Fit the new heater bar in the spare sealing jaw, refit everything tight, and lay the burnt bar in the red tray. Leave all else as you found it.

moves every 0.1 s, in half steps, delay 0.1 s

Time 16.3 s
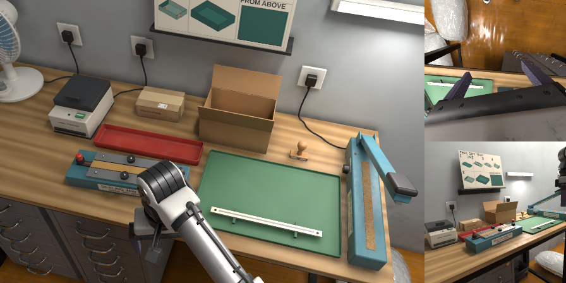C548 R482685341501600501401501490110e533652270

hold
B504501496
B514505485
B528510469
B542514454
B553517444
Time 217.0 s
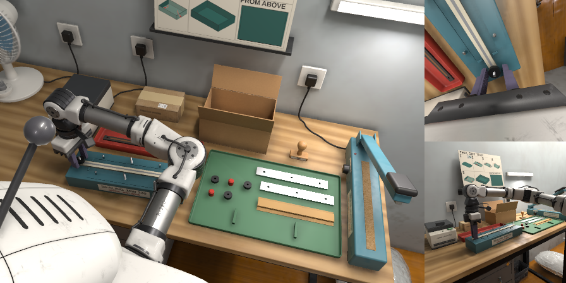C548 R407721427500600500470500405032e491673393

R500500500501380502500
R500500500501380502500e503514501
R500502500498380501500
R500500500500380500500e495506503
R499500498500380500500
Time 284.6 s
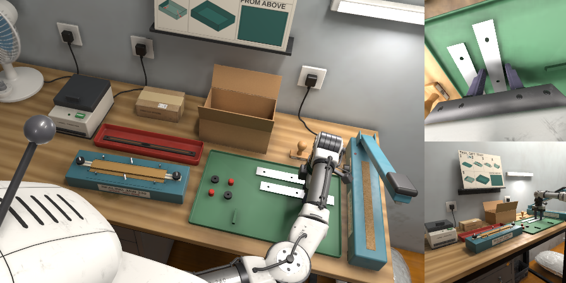C548 R582736412499600500478500402043e545684330

hold
hold
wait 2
R500486500500502500490
R500472500
R494446501
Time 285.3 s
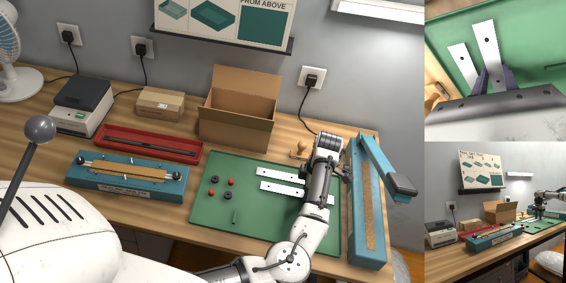C548 R583734412499600500477500403031e545683330

R482428500
R453422501500498500500e497460481
R422432501500498500500e500462473
R398446502e501472470
R389458502e501480475
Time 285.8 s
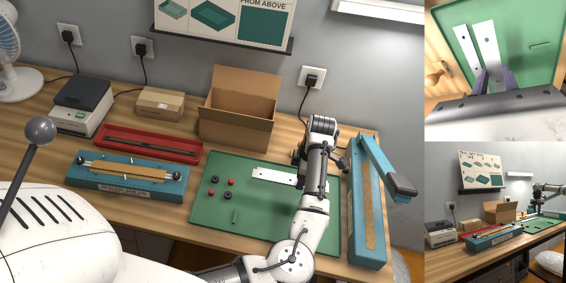C548 R571718413500600500478500402031e545675327

R385470502499498503500e500486482
R385474502e499486489
R382480501e498488496
R382482501500498500500e497488504
R380486502e496490511
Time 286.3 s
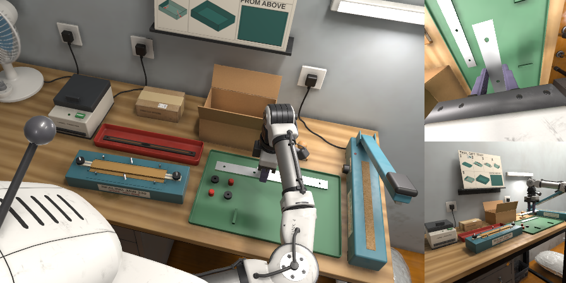C548 R543711412500600500479500402031e545671323

R381486504499496503500e495486516
R381490504
R380492502
R380494502500498500500e490486534
R380494502e487482540
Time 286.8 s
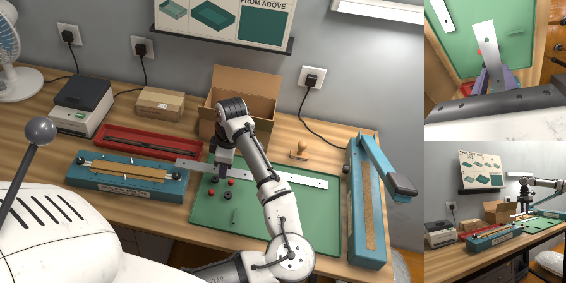C548 R513709412500600500481500402031e544668328

R381496504e484482548
R381498504499498503500e482488554
R383500503e478486558
R382502501e472482561
R382504501500498500500e468482565
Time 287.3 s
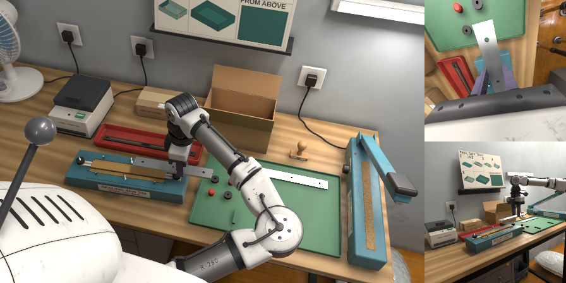C548 R483708413500600500482500402031e539664340

R385508502e463486570
R392510503e463492568
R404512501e461488560
R422516501501498502500
R440518501
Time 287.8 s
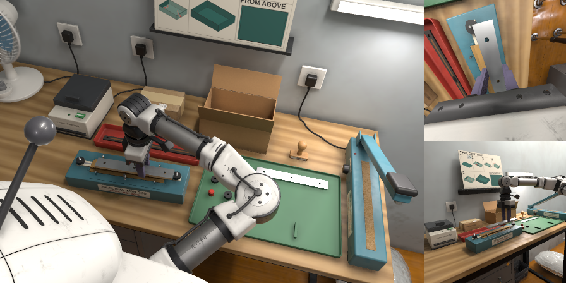C548 R456711412500600500483500401031e530660357

R464518500
R482516500
R496510500
R500504500
hold
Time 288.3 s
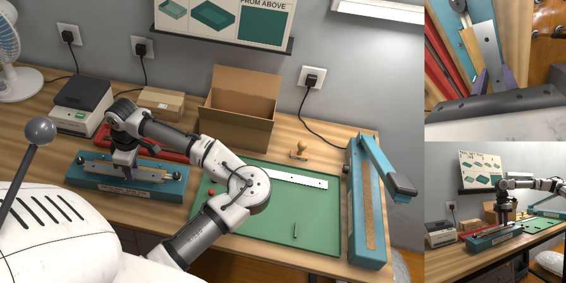C548 R450715413500600500484500401031e526661362

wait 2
R500500500
R502502499
R502504499
R502508499
R500510500
R500512500
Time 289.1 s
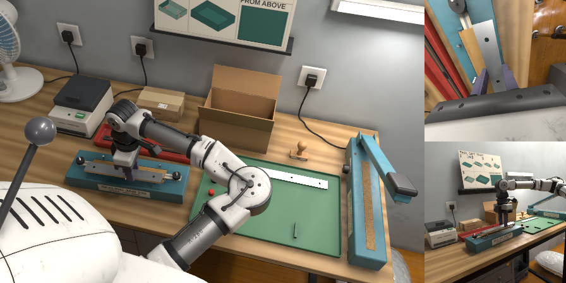C548 R450716412500600500484500401031e526662362

R500510500
R500512500
R500512500
R500512500
R500510500
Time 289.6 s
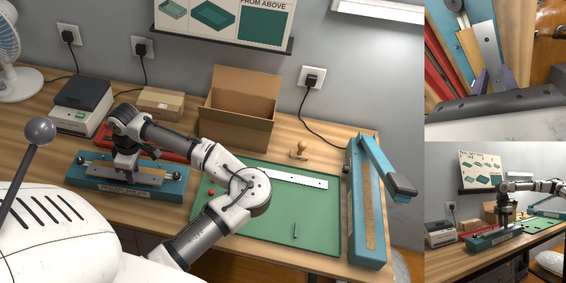C548 R450719412500600500484500401031e527664363

R500512500e498498501
R500512500
R500510500
R500508500
R500500500
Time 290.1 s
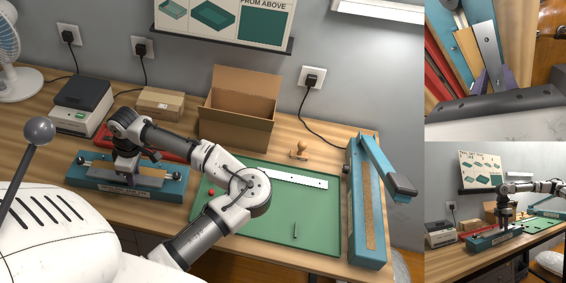C548 R450721412500600501484501401031e527664363

hold
hold
R500500500500500500500
hold
hold
R500498500500500500511
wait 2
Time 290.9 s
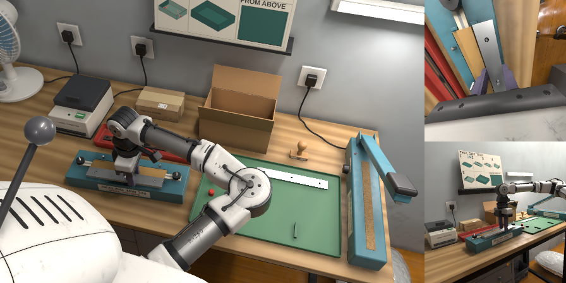C548 R450721412500600500484500401031e527664363

hold
hold
hold
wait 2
R500488500
R501472502
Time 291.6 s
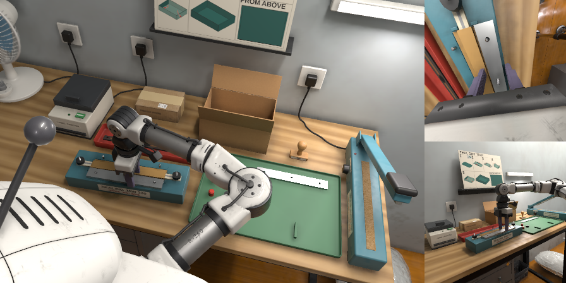C548 R450721412500600500484500401042e527664363

R510448502
R523436502
R558442504e521482461
R592460510e534492443
R614476512e539504436
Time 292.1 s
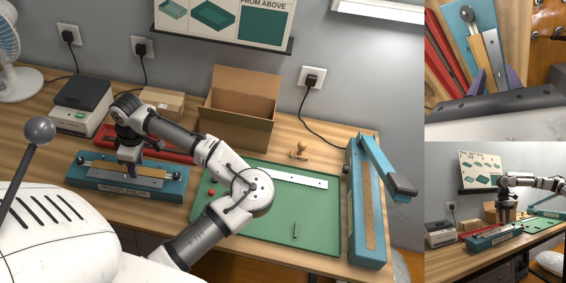C548 R455709413500600501484501401042e528660359

R618484512500502500500e537512439
R617490511e532514444
R619492510500502500500e529514445
R620496511e523514453
R620500511500502500500e520514459
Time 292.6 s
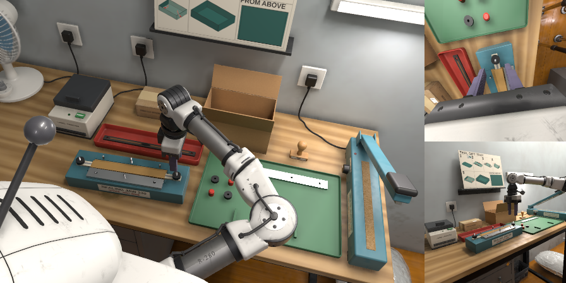C548 R484705416500600500483500401042e537663344

R618502512e516514465
R618504512499504498500e513514469
R620506511e510512475
R620508511e508512480
R618510512502502499500e507516487
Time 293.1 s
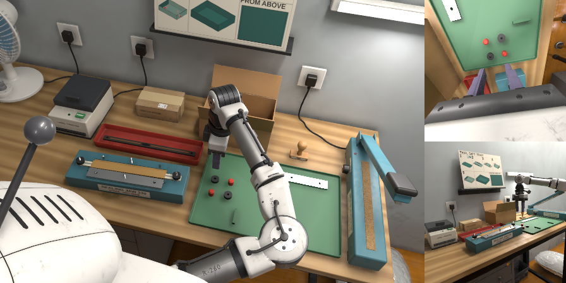C548 R514706420499600500481500402042e541666335

R618514512e505514493
R618518512e503512501
R617520511501502497500e501510506
R615524511e499514516
R615528514501502497500e496512522
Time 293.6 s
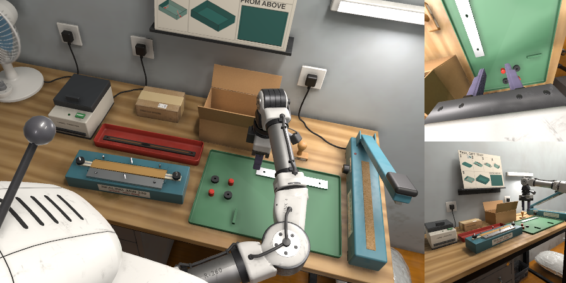C548 R544709423499600500480500402042e543670334

R612534513502502499500
R609542512
R598550511
R581556511499502498500
R555556508
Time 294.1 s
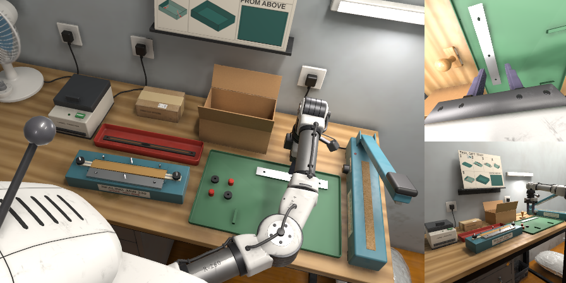C548 R572718426499600500478500402042e541675342

R533552508
R514540506e497516504
R506528504e500508500
hold
R500504500
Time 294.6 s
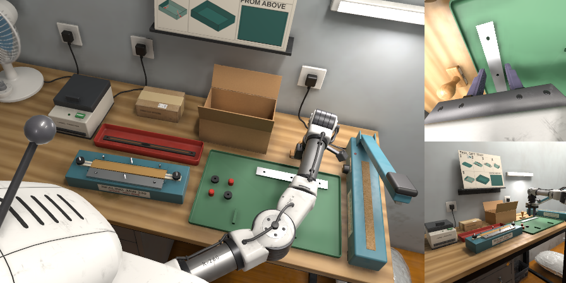C548 R581730427500600500478500403042e540680347

hold
R500500500
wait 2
R500508500
R498514501500498500500
R500522500
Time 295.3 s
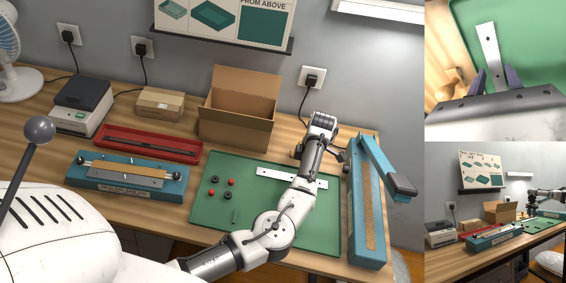C548 R580731427500600500478500403042e540681346

R500524500
R500522500
R500514500500500500482
R500506500
hold
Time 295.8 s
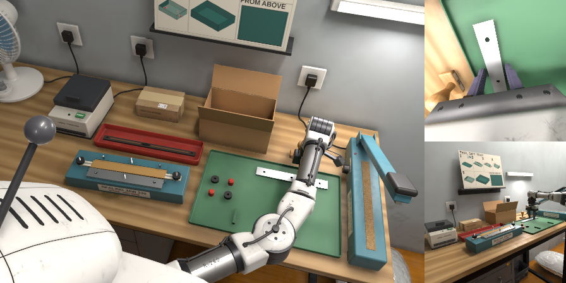C548 R581736427500600500478500402042e540683346

hold
hold
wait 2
R500488500500502500490
R498472501
R496448502
